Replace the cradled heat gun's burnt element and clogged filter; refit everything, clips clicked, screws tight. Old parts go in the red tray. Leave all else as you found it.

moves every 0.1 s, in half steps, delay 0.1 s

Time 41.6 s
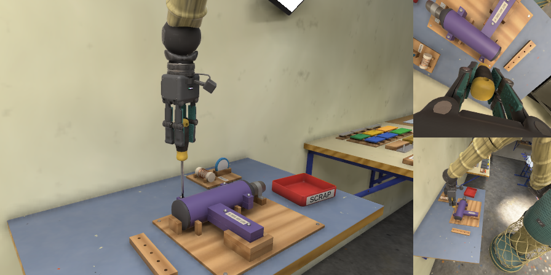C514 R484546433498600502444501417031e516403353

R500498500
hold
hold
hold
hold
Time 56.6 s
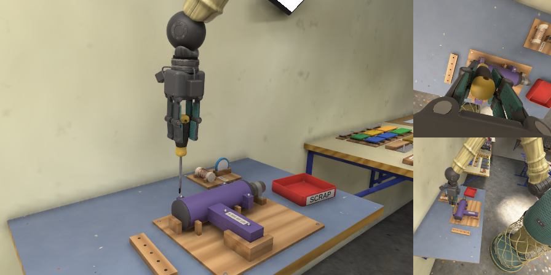C514 R484543432497600504591501542031e556394394

R490500497500614500500
R490500501501614502500
R488498502501616502500
R491498503500616500500
R491498505500614500500e435518436
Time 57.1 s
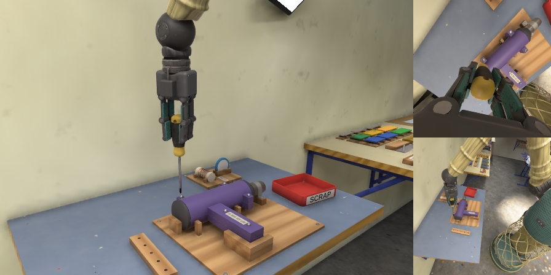C514 R482543432502600505580501439031e535394372

R494498506501614502500e439524443
R497500510501616502500
R499500509501614502500
R499498509501614502500
R501498508501604502500
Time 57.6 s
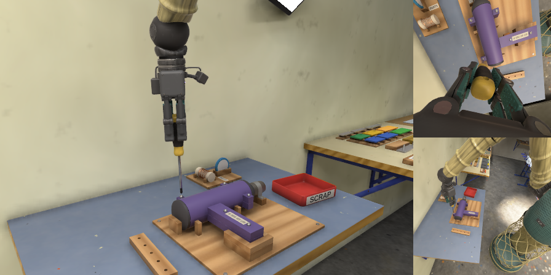C514 R481543435505600501485501401031e519402357

R503500508500584500500
R503502503500556500500e478518487
R500504500500524500500
R502508499500506500500
R502512499
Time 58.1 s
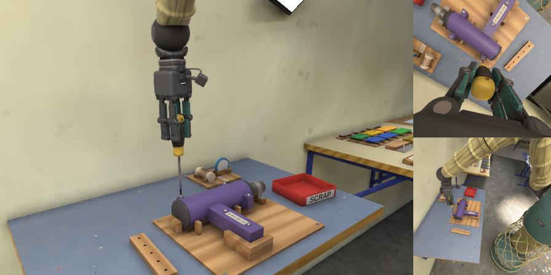C514 R481544436505600499444501417031e513407353

R500510500
hold
hold
hold
R498504494500450500500
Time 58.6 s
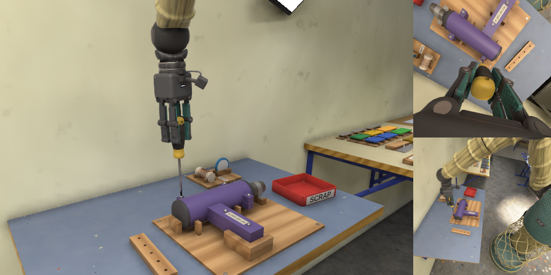C514 R481545436505600498444501417031e512407354

R497504491500400500500
R500504487500380500500
R502504489498378501500
R503504490498376501500
R505504490498378501500e576468575
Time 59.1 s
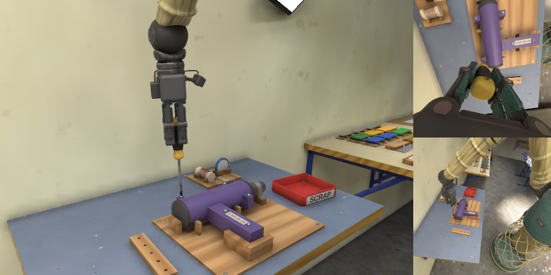C514 R481545433505600504541501409031e525399364

R507504491498378501500e580472580
R508504493498376501500e582478585
R509504497498376501500e586486590
R510504499496378501500
R513504500496378501500
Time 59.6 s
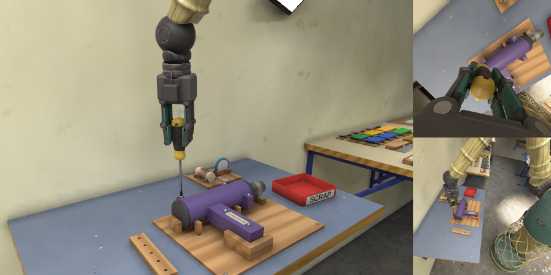C514 R483545431500600507600500498031e544393383

R511506502496378501500
R510506505496378501500e597524610
R510506505496378499500e601536615
R509506507496378499500e601548617
R508506510496378499500e596562614
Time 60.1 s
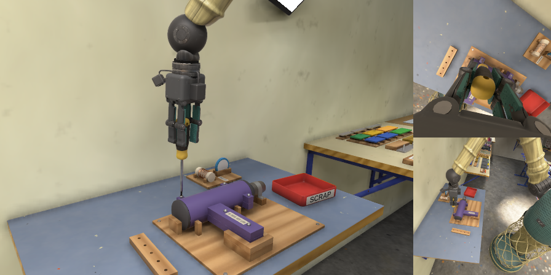C514 R486545432495600504545499589031e567398407

R505506513497378499500e588572609
R500506513497378499500e579580601
R498506511497380499500e563580588
R495506510498382501500e550578574
R494506506500386500500e539572560
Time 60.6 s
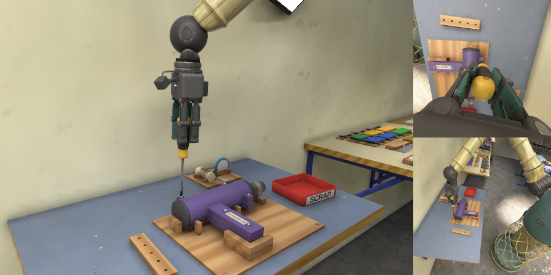C514 R486545436497600497440501580031e585416430

R491508505500388500500
R491508505498388501500
R491508503498388501500
R489508500500390500500e507552531
R489508498500390500500
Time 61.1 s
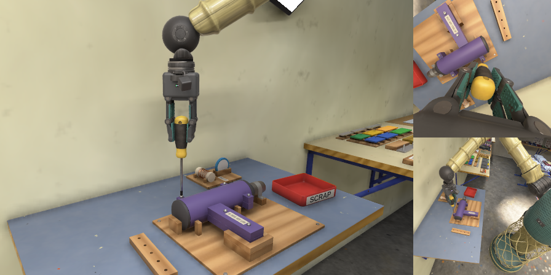C514 R483545437502600496400501491031e589430440

R490508495500388500500
R489508493500386500500e498536518
R491508493500398500500e499532515
R495508498498440501500
hold
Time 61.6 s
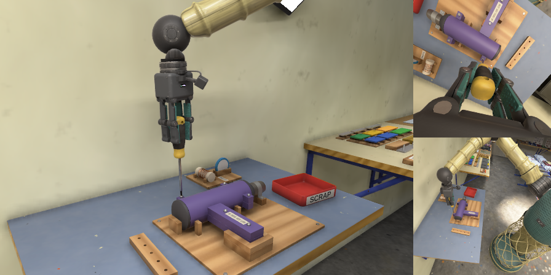C514 R481545436505600498443502418031e587437443

hold
hold
R499496498
R499486498500508500500
R503484501501546502500
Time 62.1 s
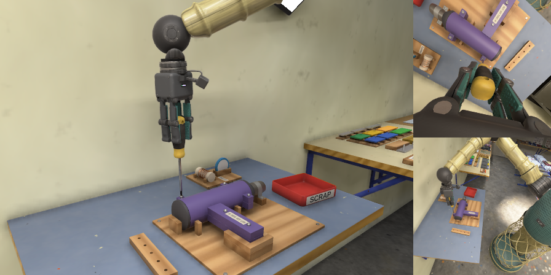C514 R481544436505600498442501419031e588437443

R506490504501590502500e505478490
R510496503500610500500e504474488
R510498503500612500500e503470484
R509498501500610500500
R510498499498608501500
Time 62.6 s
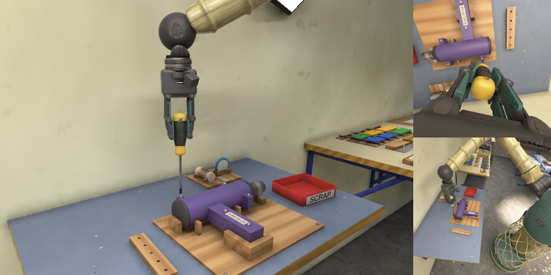C514 R483543437501600495400501499031e589429439

R511496494498610501500
R510498492500610500500e490450467
R508498493500610500500e482446462
R506498492500610500500e475442454
R505498490500612500500
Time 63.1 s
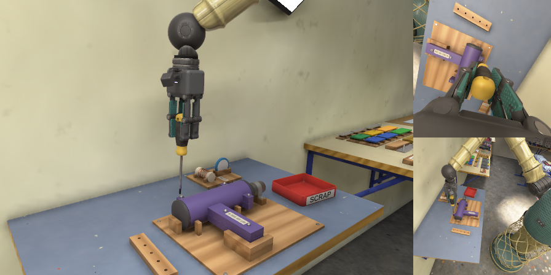C514 R486543436496600496447501585031e586416430

R502498489500614500500
R500496487500614500500
R497496486501616502500e436440421
R496498489501616502500e430448417
R496498489498616501500e421454411
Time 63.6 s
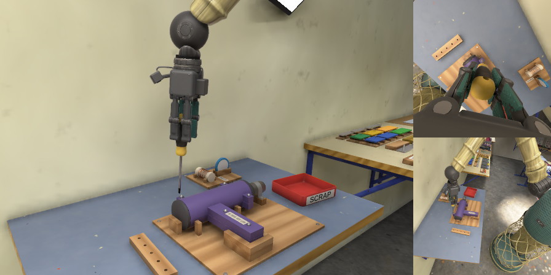C514 R485543433495600502549501587031e570399409

R492498490498616501500e418464408
R491498493500614500500
R490498495500614500500
R489498498501616502500
R489500500501616502500e423500421
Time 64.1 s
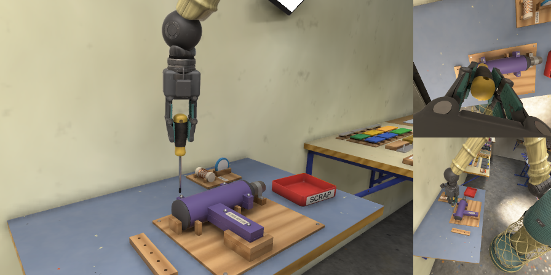C514 R483543432499600505600501498031e548393385

R490498501501614502500
R491498505498614501500
R491498505498614501500
R492500507501616502500
R494500508503616501500e436528440
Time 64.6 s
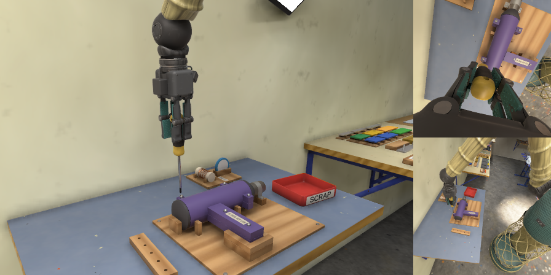C514 R481543433504600503545501411031e528397366

R499500509500614500500e441530449
R501498510500614500500e443534453
R503500509501602502500e451532458
R502500506501582502500
R501500504500552500500
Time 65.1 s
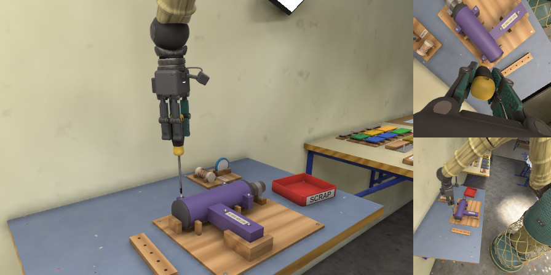C514 R481543436505600499453501412031e515405354

R501504502500522500500
R500510500
R502512499500500500500
R501508497
hold
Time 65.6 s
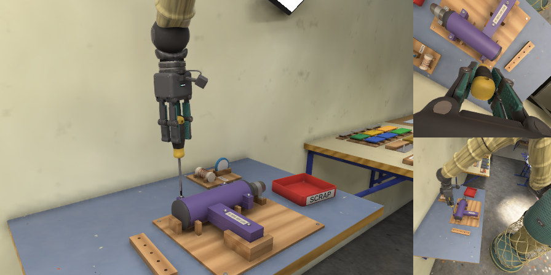C514 R481545436505600498444502417031e513407354

hold
R499504498501492502500
R498504494501450502500
R497504491500404500500
R498504488500382500500
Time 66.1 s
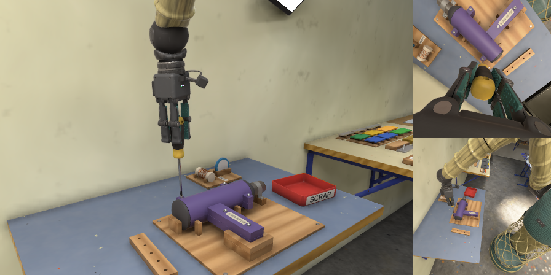C514 R480545434506600501476503403031e516404356

R502504489498378501500e568460565
R505504490498378501500e576462575
R506504492498378501500
R508504493498378501500
R508504493498376501500
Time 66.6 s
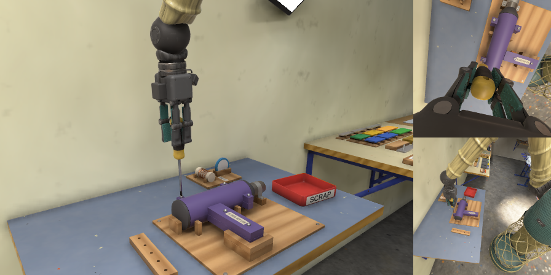C514 R482545432503600506577501436031e533395372

R509504495498376501500
R511504496496376501500e593496598
R513504500496378501500e598504607
R511504502496378501500e600514613
R510504505496378499500e601526615
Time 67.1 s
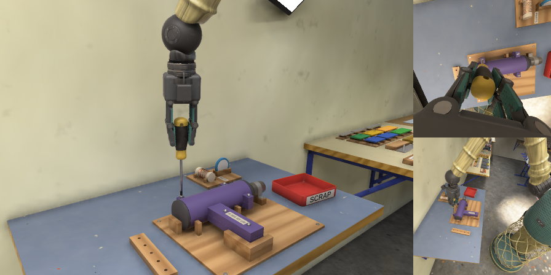C514 R485545431497600507591500541031e554394393

R509504507496376499500e601540617
R508504510496376499500e601552617
R508504510496376499500e596564614
R504506511497378499500e589574606
R501506510497378499500
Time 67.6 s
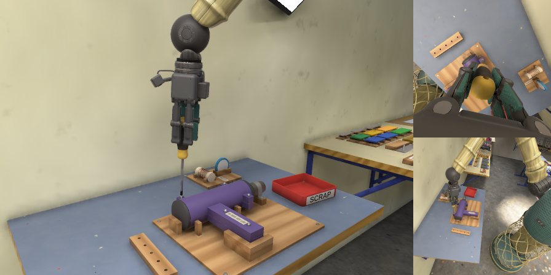C514 R487545434495600500502500600031e577406419

R498506511497380499500
R495506510497382499500
R493506509499384498500e537574563
R492506507500388500500
R491506505500388500500
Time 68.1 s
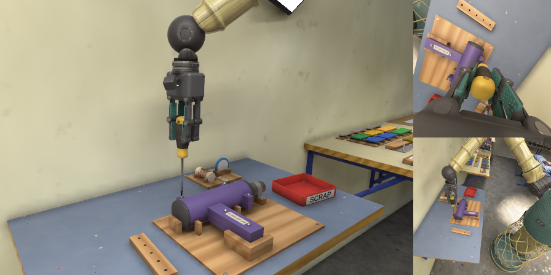C514 R485545437499600496413501550031e588424436

R490506501500388500500
R487506500500390500500e501548527
R489506498500390500500e501546525
R490506495500388500500e499540520
R489506493500386500500e495534517
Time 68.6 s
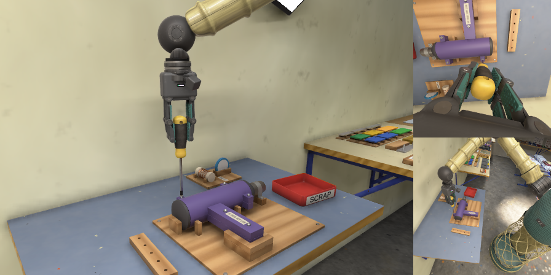C514 R482545437504600497412502452031e588434442

R491506493500398500500e497528514
R494506496500440500500e499518509
R499506498499478503500
hold
hold
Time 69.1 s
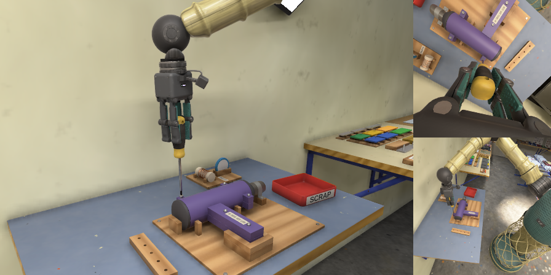C514 R481545436505600499444502417031e588438444

R496494501499500498500
R495486504499508496500
R499486504497548499500
R508492504498590501500
R510496505501608502500e511476490
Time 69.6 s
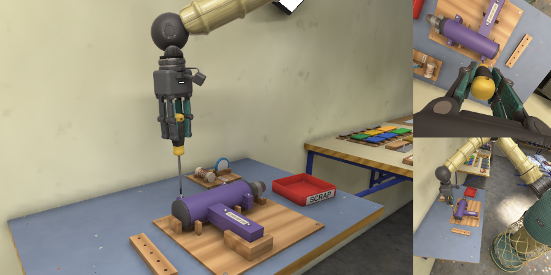C514 R481543437505600495419501441031e588435442

R510496505501610502500e513474489
R511498500500610500500e509468484
R512498498498610501500
R511498494498610501500
R510496492500610500500
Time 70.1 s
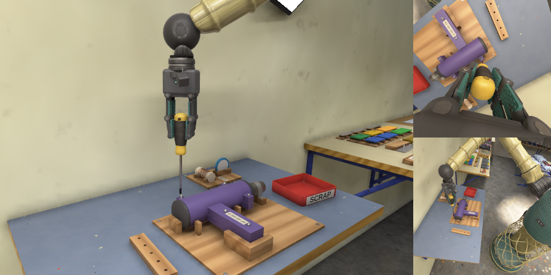C514 R484543437498600493408501538031e590426437

R509496490500610500500e486442460
R507496489500610500500e479440454
R507498489500612500500e465434444
R504498488500614500500
R499498485499614503500
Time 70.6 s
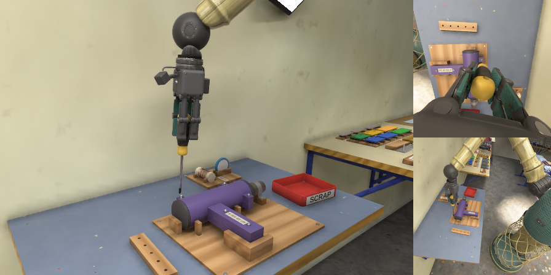C514 R486543435493600498486501599031e582409423

R496498484500616500500
R497498486500616500500
R493498487500614500500e417452404
R490498491499616503500
R489498493499616503500
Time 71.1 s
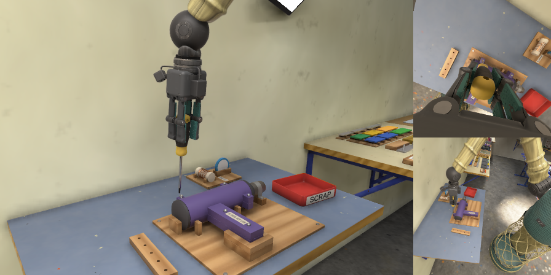C514 R485543432494600505581502559031e561394398

R490498495500614500500
R488498496500614500500e415494411
R487498498500616500500e420504420
R488498502500616500500
R489500506501614502500
